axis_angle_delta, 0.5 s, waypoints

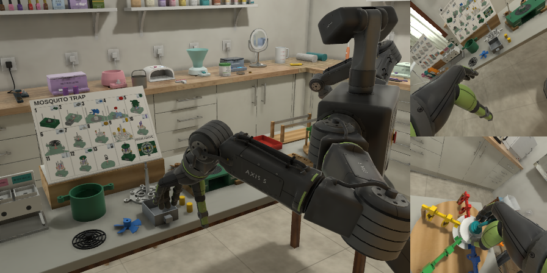R 175 -637 125, -1 -1 -100, -91 -42 1, 44, tips 15 17 124, 21 76 125, 4 76 125, -12 76 122, -28 79 109. L 287 451 219, 0 0 -100, -94 35 0, 96, tips 15 12 123, 21 -106 124, 4 -106 125, -13 -107 122, -28 -104 102. Base. Camera -113 1055 646, 47 -82 -33, -87 -49 -2

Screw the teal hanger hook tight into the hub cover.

right position: -0.1 0.1 0.0; rotation: 0.01 0.01 1.00 65.7; thumb: 0.0 0.0 0.0; index: 0.0 0.0 0.0; middle: 0.0 0.0 0.0; ring: 0.0 0.0 0.0; little: 0.0 -0.1 0.0
left position: -0.1 0.1 0.0
base: 0.0 0.0 0.0
